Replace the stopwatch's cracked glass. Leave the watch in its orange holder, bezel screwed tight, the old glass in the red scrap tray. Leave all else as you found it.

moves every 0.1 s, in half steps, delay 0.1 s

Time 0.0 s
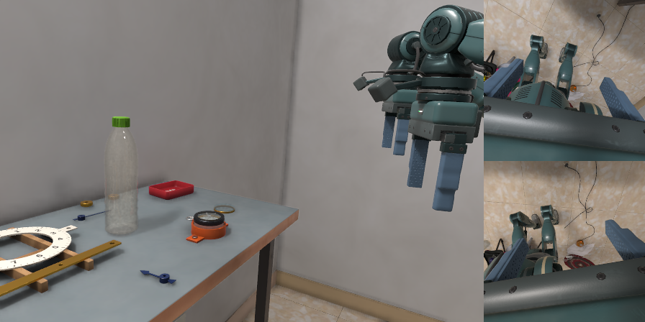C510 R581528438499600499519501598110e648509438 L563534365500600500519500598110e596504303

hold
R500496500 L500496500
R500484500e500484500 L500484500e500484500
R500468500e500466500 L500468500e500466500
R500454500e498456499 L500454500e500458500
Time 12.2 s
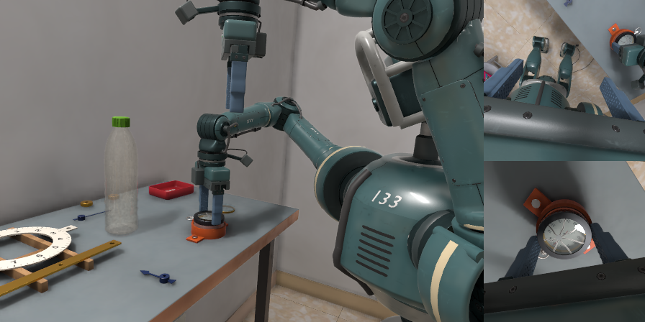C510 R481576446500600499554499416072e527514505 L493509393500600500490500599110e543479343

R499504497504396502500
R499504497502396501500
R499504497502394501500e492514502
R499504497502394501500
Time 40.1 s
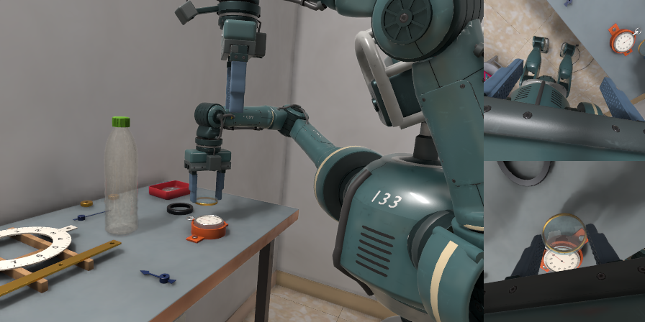C510 R478570461499600500585501552060e534518511 L493509393500600500490500599110e543479343

R516512429500476500500
R510522457498480499500
R504524484498484499500
R501516498
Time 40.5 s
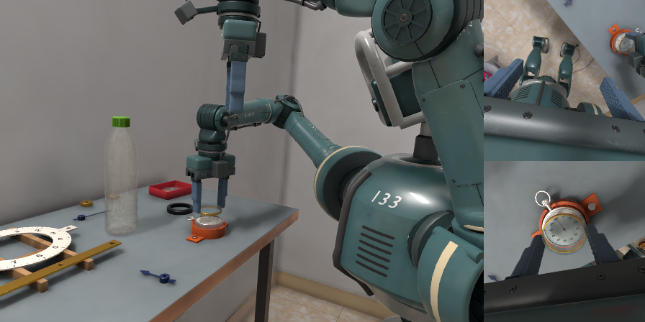C510 R481572446500600501575499566060e528512505 L493509393500600500490500599110e543479343

hold
R500500500500500500500
R500500500
R500502500
R500508500
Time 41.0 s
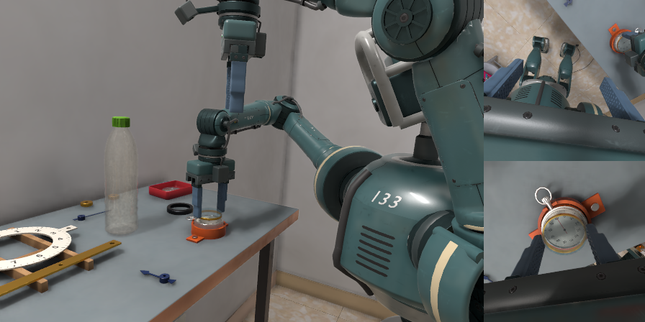C510 R481574446500600500573500569060e527513505 L493509393500600500490500599110e543479343

R500512500
R500512500
R500512500
R501508498
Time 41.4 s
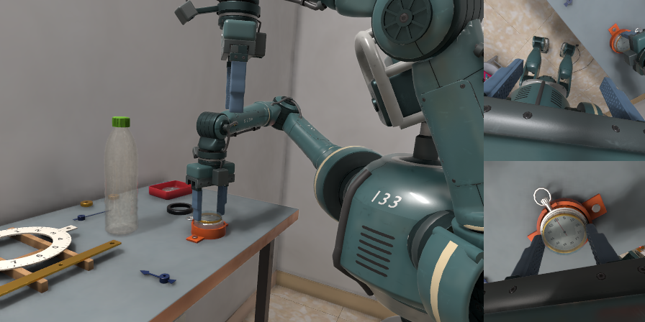C510 R481576446500600500573500569060e527513505 L493509393500600500490500599110e543479343

R500504496
R498504499
R495504502
R498504504
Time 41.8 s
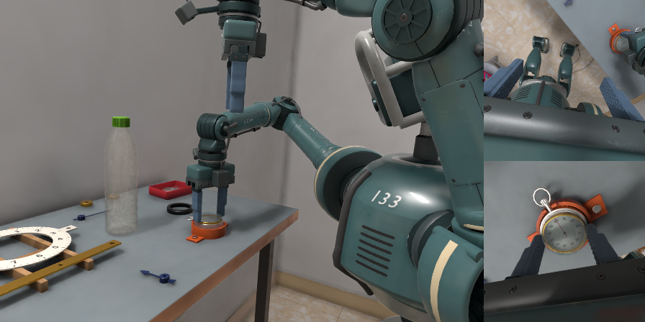C510 R481576446500600500573500569060e527513505 L493509393500600500490500599110e543479343

R504502505
R504502502
R499502497500500500510
R499502497500500500509
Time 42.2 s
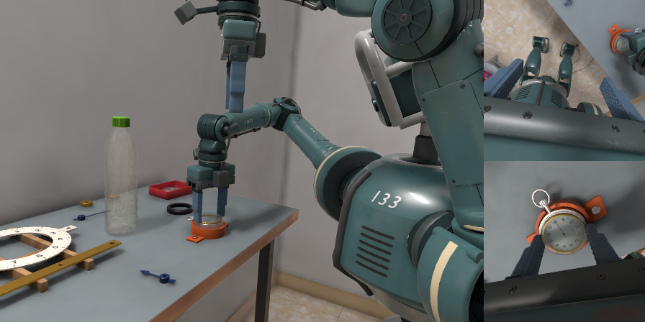C510 R481577446500600500573500569060e527514505 L493509393500600500490500599110e543479343

R498502499
hold
hold
R500492500
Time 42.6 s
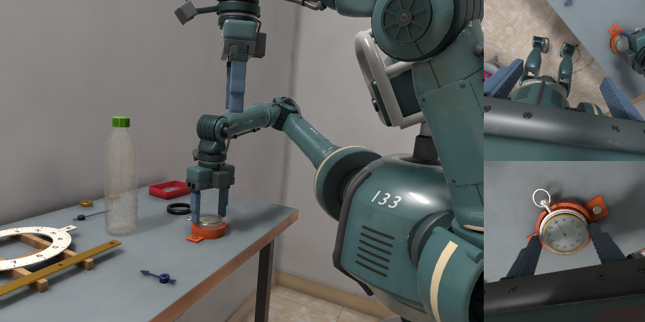C510 R481577446500600500573500569069e527514505 L493509393500600500490500599110e543479343

R500482500
R500472500
R500466500
R500478500
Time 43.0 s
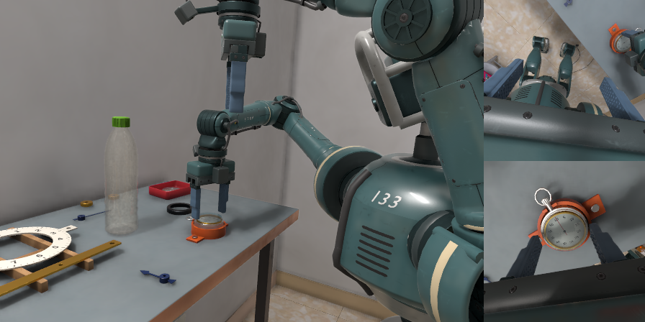C510 R481573446500600500573500569069e528513505 L493509393500600500490500599110e543479343

R501492498
hold
R500500500
R498500504500498500514
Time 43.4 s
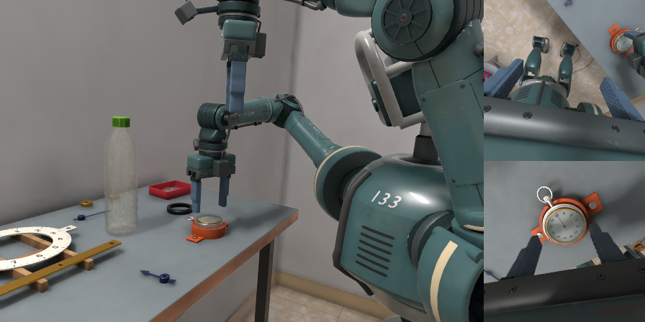C510 R481570446500600500573500569069e528512504 L493509393500600500490500599110e543479343

R487502520500488500500
R475502539500476500500
R463500555501462498500
R455500566501454498500e501532519
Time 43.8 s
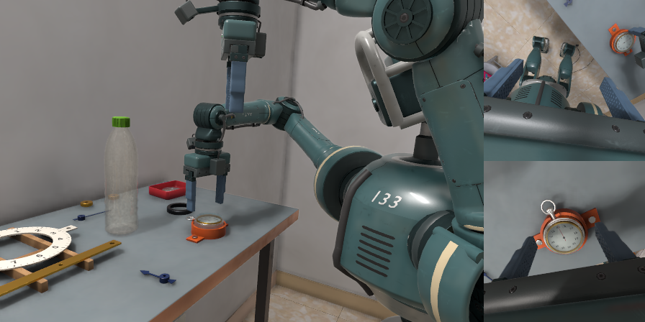C510 R477570452500600500563500578083e529514506 L493509393500600500490500599110e543479343

R453500570500450500500
R454500573500448500500
R454500573501448498500
R453502570501450498500
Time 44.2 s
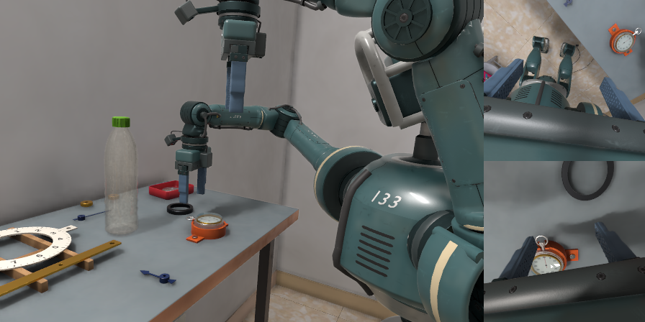C510 R467570467500600499529501596083e529520509 L493509393500600500490500599110e543479343

R454510568502448501500
R459518562502450501500
R475530539500458500500
R490536515500468500500
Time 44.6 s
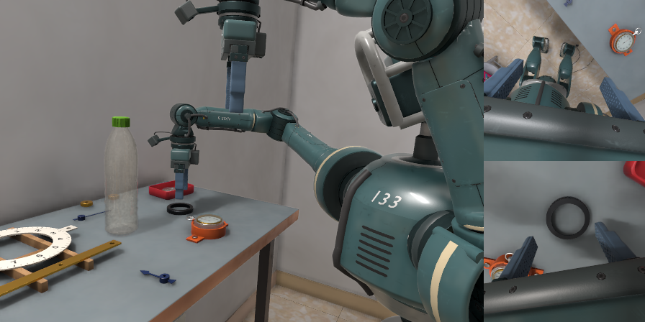C510 R457573481500600500492500600083e527522509 L493509393500600500490500599110e543479343

R498524504502484501500
hold
hold
hold
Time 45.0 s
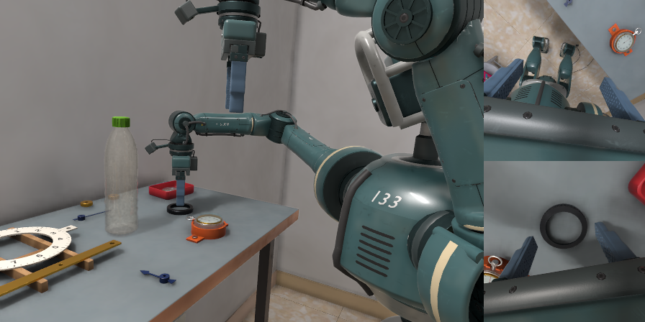C510 R457577482500600500482500598083e526524510 L493509393500600500490500599110e543479343

R498512499
R499524497
R501526498
R502524501
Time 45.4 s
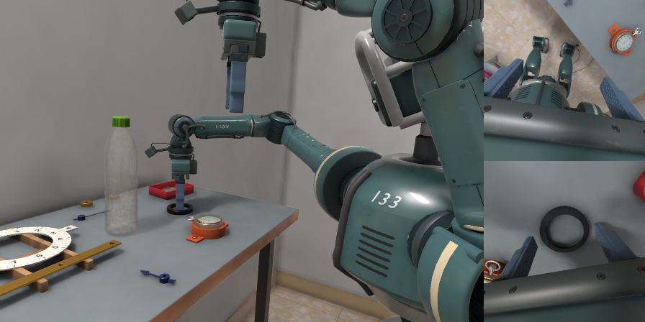C510 R457581482500600500482500598083e526525510 L493509393500600500490500599110e543479343

R500518500
R500510500e500512504
R500504500e498512504
Re502502501
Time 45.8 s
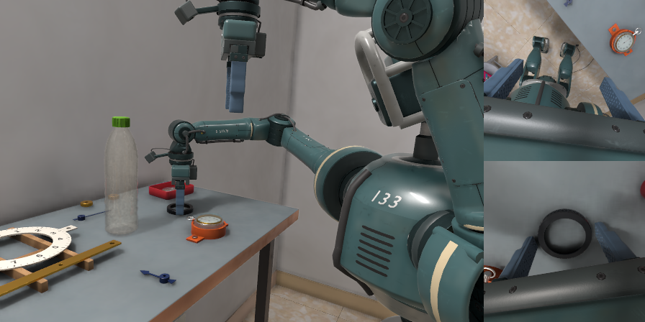C510 R457584482500600500482500598083e526526511 L493509393500600500490500599110e543479343

hold
R498498499500498500460
R500500500500498500460
R500502500500500500460
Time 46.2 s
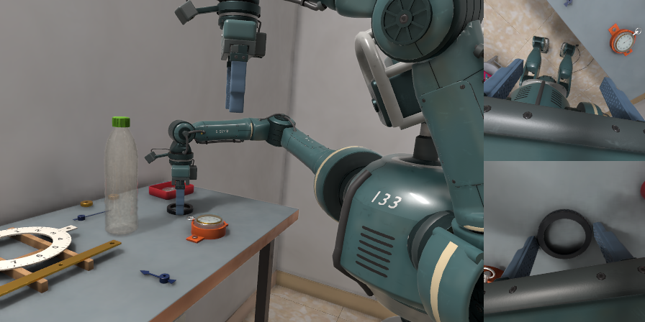C510 R457584482500600500481500598074e526527511 L493509393500600500490500599110e543479343

R500502500500500500490
R500502500500500500490
R500502500500500500490
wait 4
R500478500500496500500
R501454498500490500500
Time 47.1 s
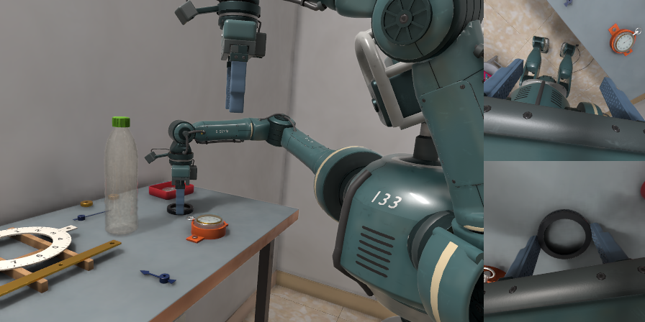C510 R457584482500600500481500598072e526527511 L493509393500600500490500599110e543479343

R508436489500484500500
R517432473500480500500
R529452454500478500500
R541478438500478500500
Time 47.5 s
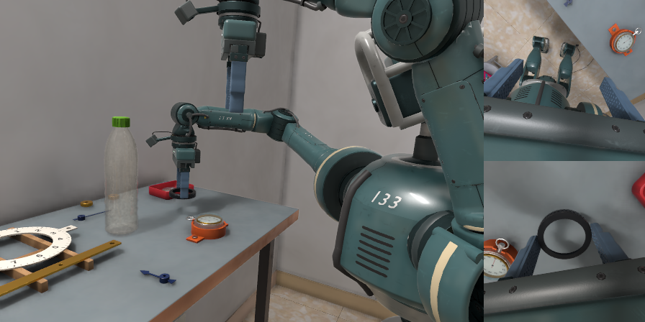C510 R459570478499600500468500595072e527522510 L493509393500600500490500599110e543479343

R546492432498478499500e504498502
R547498430498478499500e500498500
R547502430498478499500e499494497
R545500429500478500500
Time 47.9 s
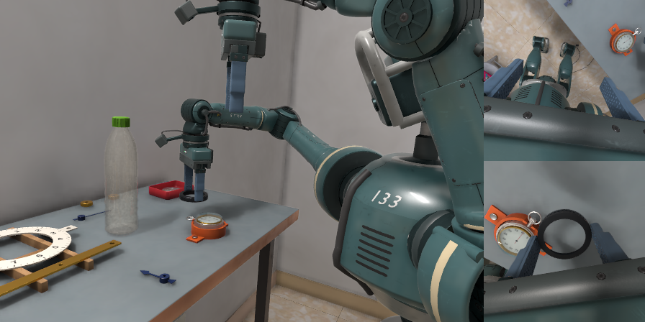C510 R470569463500600500452500588072e528521510 L493509393500600500490500599110e543479343

R544500431500478500500
R543502434498478499500
R530508453498482499500
R520512472500488500500
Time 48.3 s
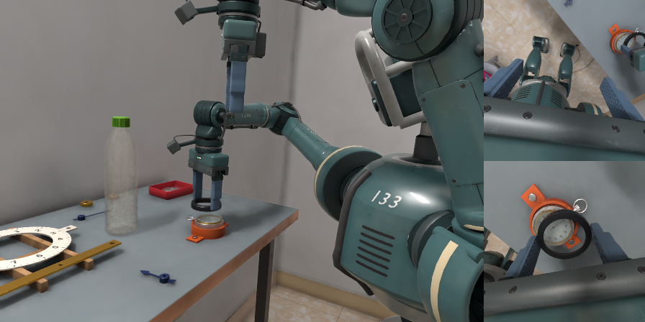C510 R479569448500600500439500579072e527517507 L493509393500600500490500599110e543479343

R508508489500494500500
R502502496
hold
hold
R497512501
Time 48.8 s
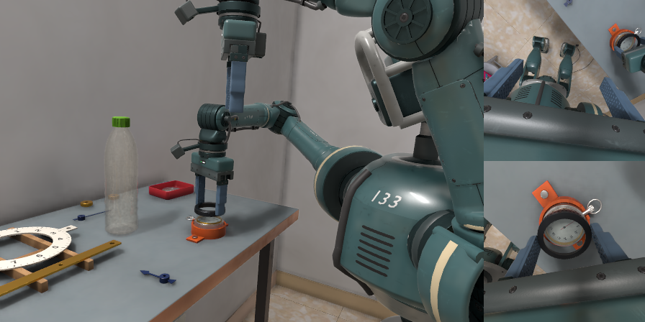C510 R481571446500600500435500576072e526517506 L493509393500600500490500599110e543479343

R498522499
R500522500
R500518500
R500514500
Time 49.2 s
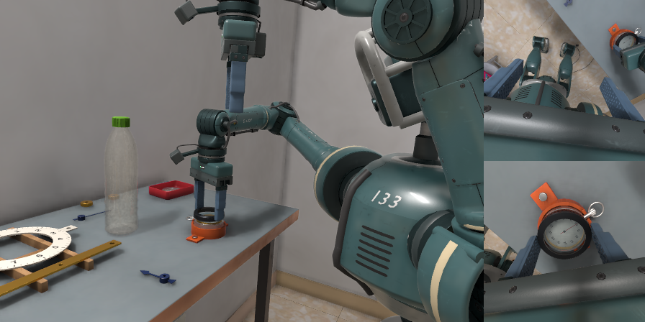C510 R481574446500600500435500576072e525517506 L493509393500600500490500599110e543479343

R500508500
R500504500
hold
hold
R500504500500524500500
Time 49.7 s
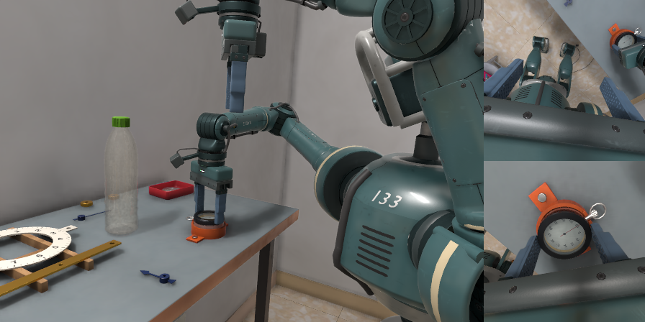C510 R481576446500600500435500576072e525518506 L493509393500600500490500599110e543479343

R500504500500552500500e500502500
R500504500499576502500
R500504500499594502500
R500504500499604502500
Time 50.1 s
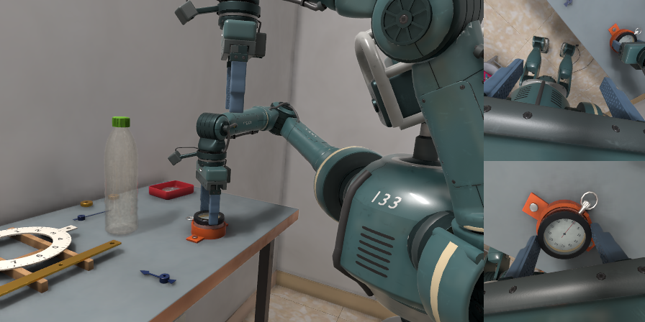C510 R481576446500600500474500597072e525517506 L493509393500600500490500599110e543480343

R501504498497606501500
R499504497497604501500e502490496
R499504497497604501500
R499504497499606502500
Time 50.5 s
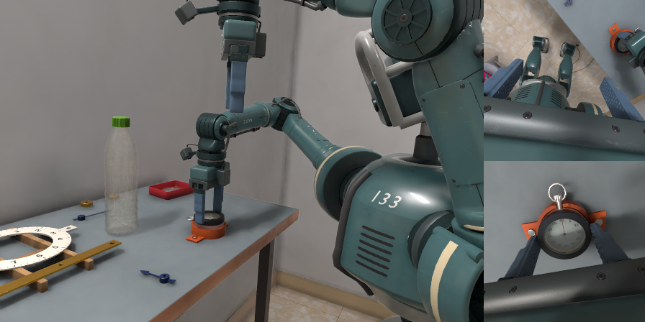C510 R481576446500600501551499586072e526514505 L493509393500600500490500599110e543479343

R499504497499606502500
R499504497498604504500e507488495
R497504496498604504500
R497504496498606504500
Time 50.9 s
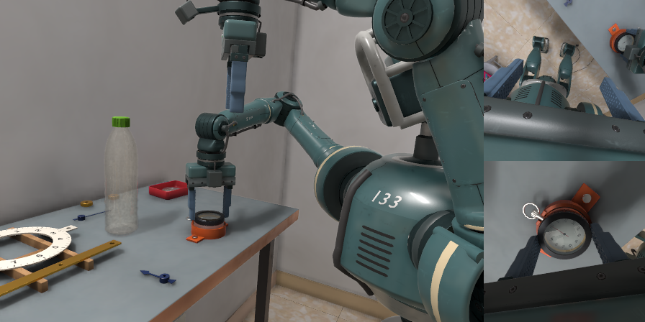C510 R481576446501600501597499524072e528510503 L493509393500600500490500599110e543479343

R497504496500606504500
R497504496500606504500
R497504496499606506500e508480489
R496504495502604505500
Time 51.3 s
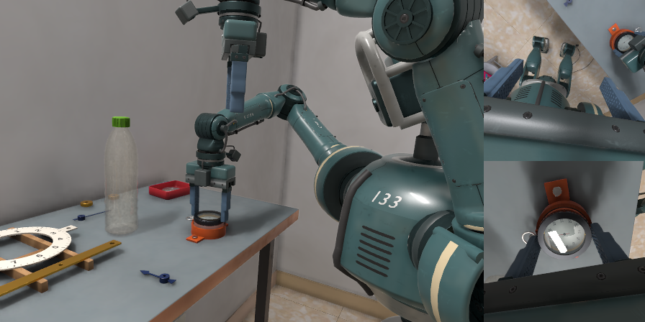C510 R481576446502600500585498447072e529505500 L493509393500600500490500599110e543479343

R495504497502604505500
R495504497503606506500e508476481
R495504497504606505500e503488490
R495504497505604503500e498494492
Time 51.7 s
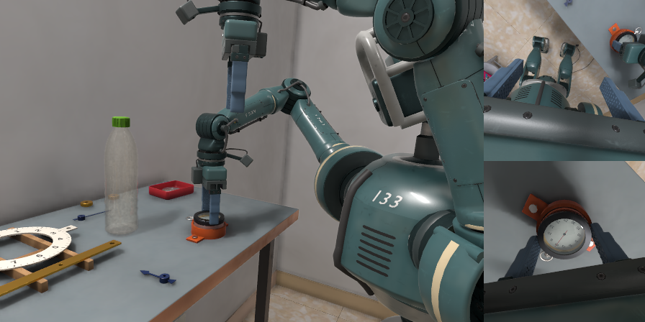C510 R481576446501600498522498402072e531501498 L494509393500600500490500599110e543479343

R494504499505604503500e499492490
R496504500505606503500e497494494
R496504500504606500500e495492493
R496504500503604499500e493494492
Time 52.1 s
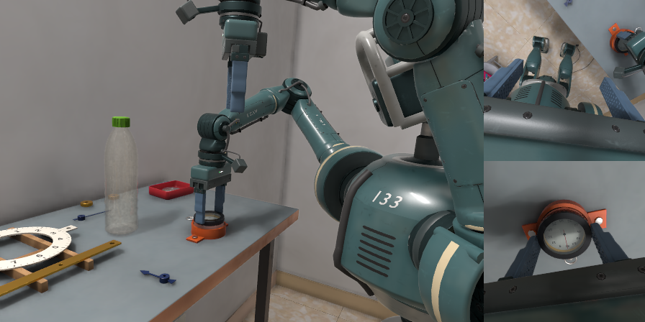C510 R481576446500600498446499416072e532501498 L494509393500600500490500599110e543479343

R496504500503606499500e494498494
R496504500503606499500e495498493
R497504501501604498500e496500495
R497504501501604498500e498492492
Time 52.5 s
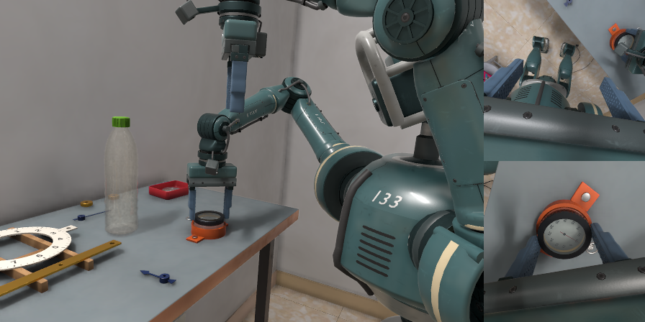C510 R481576446499600499402499479072e532500497 L494509393500600500490500599110e543479343

R497502501500602500500
R497502501500586500500
R497500501500564500510e504484484
R499500502500536500507
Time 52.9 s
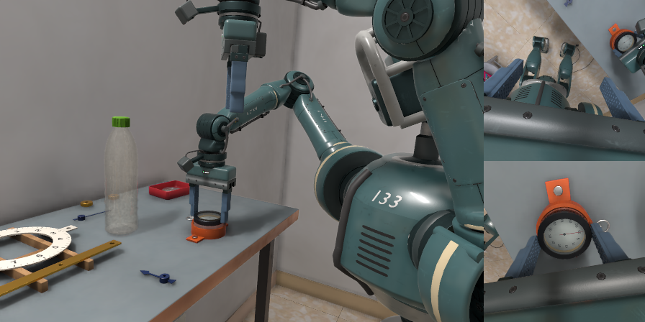C510 R481576446500600500411500546072e533496494 L493509393500600500490500599110e543479343

hold
hold
R501500498500496500500
R500500500500476500500
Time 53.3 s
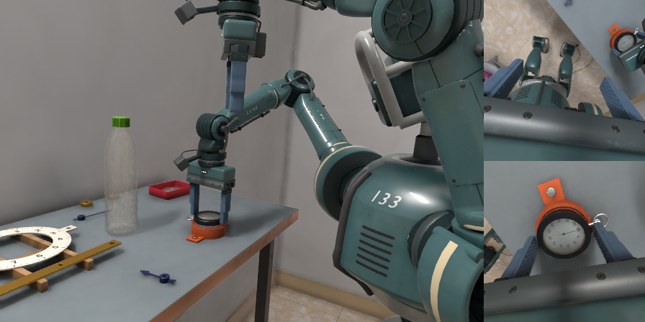C510 R481576446500600500416500555079e533496493 L493509393500600500490500599110e543479343

R500500500501450498500
R500500500501424498500
R498500499500406500500
R500500500500398500500e488534526
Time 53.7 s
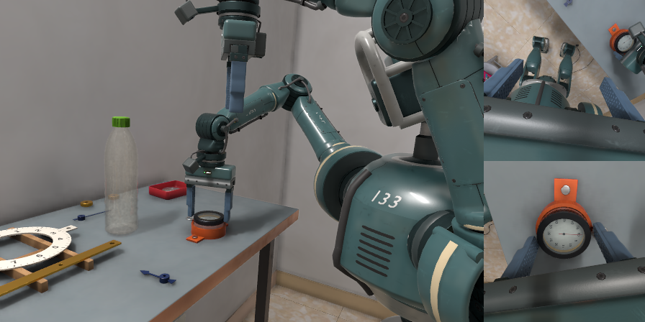C510 R481576446500600500401500513079e532498496 L493509393500600500490500599110e543479343

R500502500501396498500
R500502500501396498500
R500500500500396500500
R500500500500396500500e493528517
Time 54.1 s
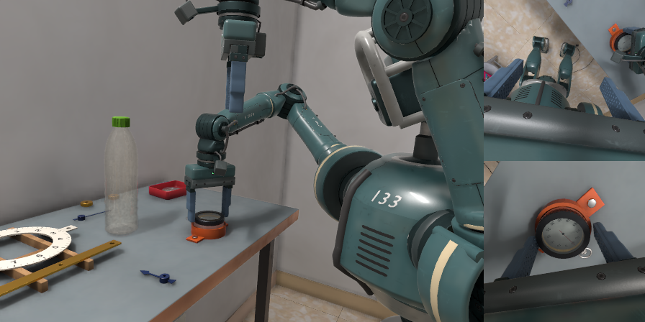C510 R481576446500600500421500439079e530504500 L493509393500600500490500599110e543479343

R500500500501396498500
R500500500501398498500
R500500500501396498500e492522511
R500500500501396498500
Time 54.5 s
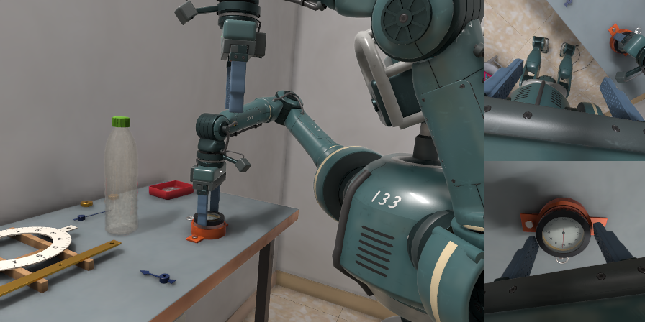C510 R481576446500600500488500401079e528509503 L493509393500600500490500599110e543479343

R500500500500396500500
R500500500498396499500e495520509
R500500500501396498500
R500500500501396498500
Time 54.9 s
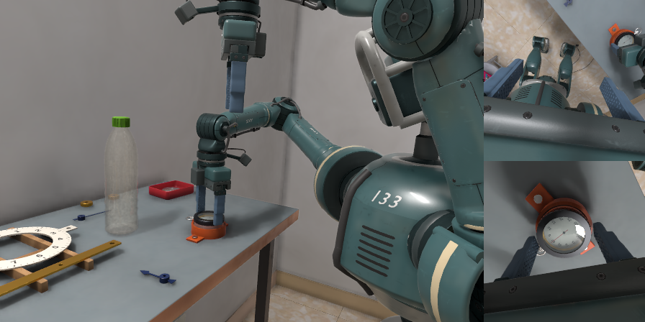C510 R481576446500600500563500422079e527514505 L493509393500600500490500599110e543479343

R500500500501396498500e494518506
R500500500500396500500
R500502500498396499500
R500502500501396498500
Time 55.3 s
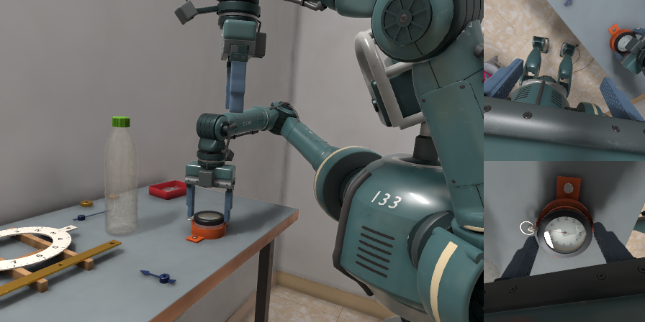C510 R481576446500600500600500491079e525517506 L493509393500600500490500599110e543479343

R500500500501398498500e494516506
R500498500501398498500
R500500500500396500500
R498500499500396500500e496512503
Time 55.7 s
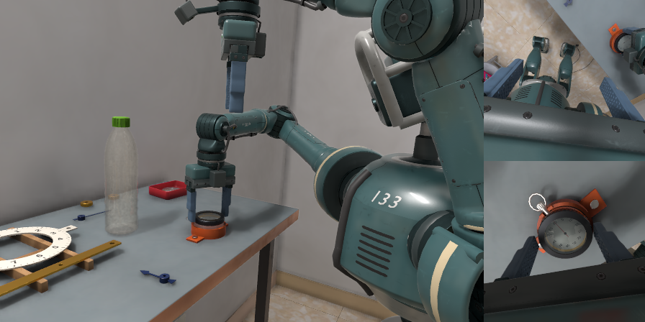C510 R481576446500600500577500564079e524520507 L493509393500600500490500599110e543479343

R500502500501396498500
R500500500501396498500
R500500500501396498500
R500500500500396500500
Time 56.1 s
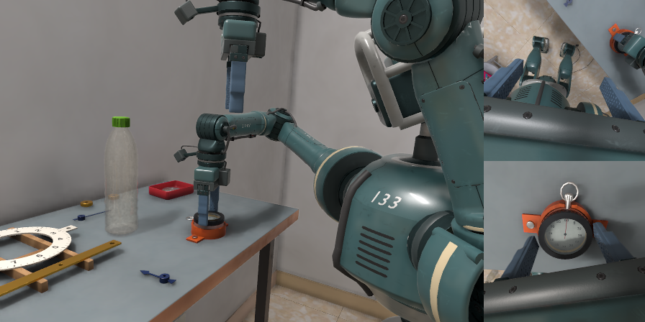C510 R481576446500600500508500600079e524522507 L493509393500600500490500599110e543480343

R500500500500398500500
R500500500501416498500
R500500500501438498500
R500500500500466500500
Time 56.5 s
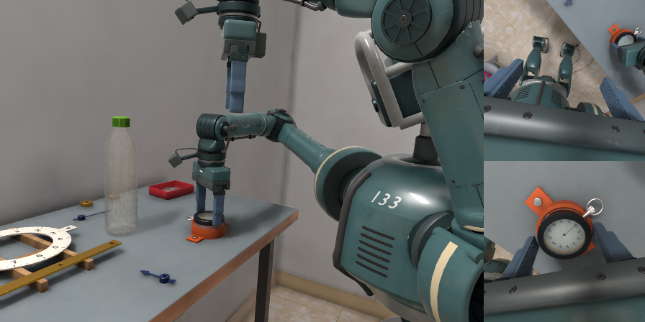C510 R481576446500600500443500582079e523523508 L493509393500600500490500599110e543480343

hold
hold
R500500500500500500460
R500500500500500500460
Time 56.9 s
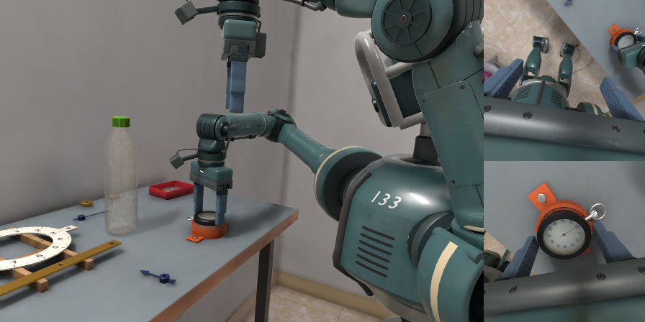C510 R481576446500600500435500576078e524523508 L493509393500600500490500599110e543480343

R500500500500500500460
R500500500500500500490
R500500500500500500490
R500500500500500500490
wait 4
R500500500500524500500
R500502500500552500500
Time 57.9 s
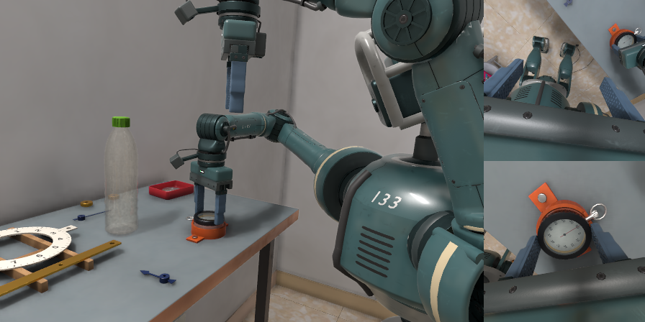C510 R481576446500600500435500576072e524523508 L493509393500600500490500599110e543480343

R500502500500576500500
R500504500500594500500e501494498
R500504500499602502500
R501504498499604502500
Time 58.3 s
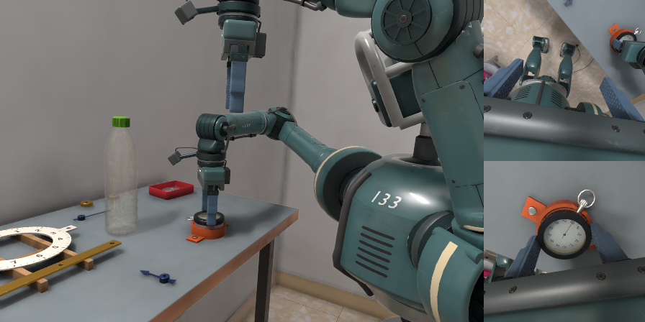C510 R481576446500600500484500599072e524521507 L493509393500600500490500599110e543479343

R501504498499604502500
R499504497499604502500e501494498
R499504497499604502500
R499504497497604501500
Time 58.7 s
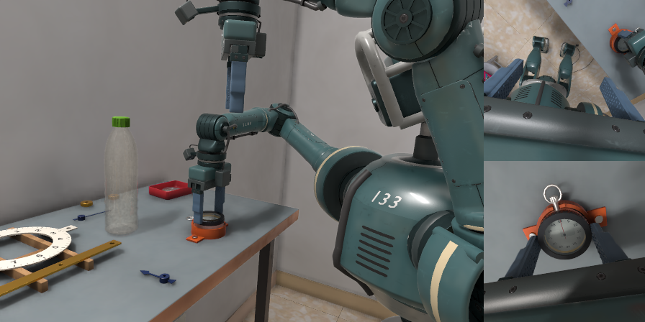C510 R481576446500600501560499580072e525519506 L493509393500600500490500599110e543479343

R500504496499604502500
R498504495499604502500e504490497
R498504495498604504500
R496504498498610504490
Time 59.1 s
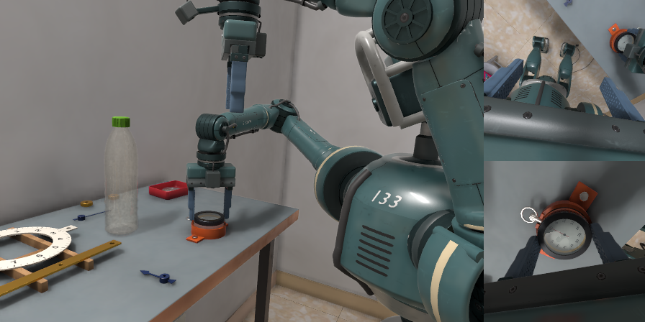C510 R481576446501600501599499517073e526516505 L493509393500600500490500599110e543479343

R498502499499612502490
R498500499499616502460e506484494
R497500501499616502490
R499500502499616502490
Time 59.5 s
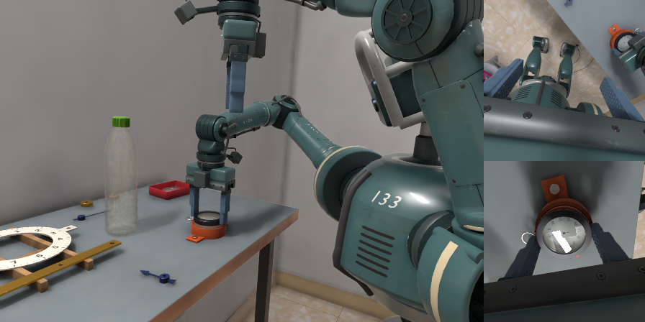C510 R481577445500600500582500443073e527512504 L493509392500600500490500599110e543479343

R500500500501616503490e509480491
R498500499501616503500
R500500500501616503500
R503500499502618501500
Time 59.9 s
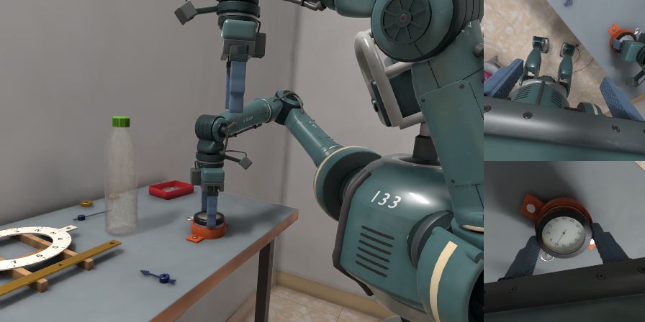C510 R480577446500600499518499402073e528508502 L493509393500600500490500599110e543479343

R501498498502614501500e507472483
R498498499502616501500
R499498497502614501500
R499498497502616501500e505482487
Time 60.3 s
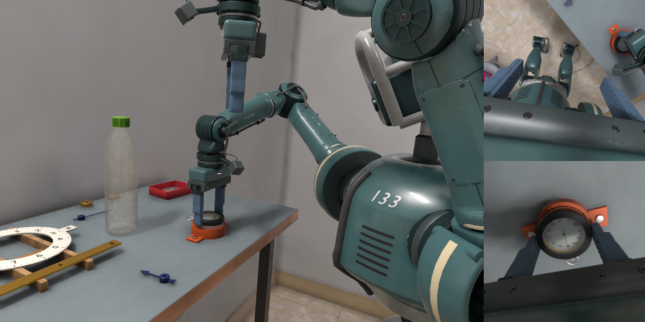C510 R481577446500600500442500418073e530503499 L493509393500600500490500599110e543479343

R499498497499616502500e503492495
R499498497499618502500e501496498
R499498497500614500500e502490492
R498498499499614502500
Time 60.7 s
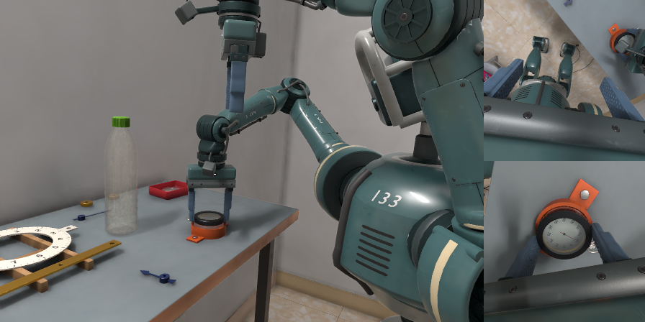C510 R481577446500600500401500484073e531501498 L493509393500600500490500599110e543479343

R496496498499596502500
R498496499499576502500e508480481
R498496499501546503500
hold
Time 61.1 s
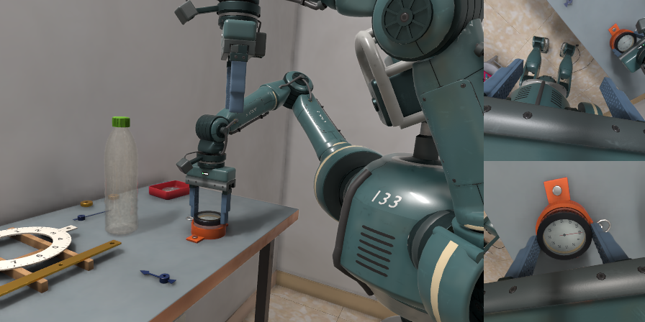C510 R481577446500600499412501547072e532496494 L493509393500600500490500599110e543479343

hold
hold
hold
R499494502
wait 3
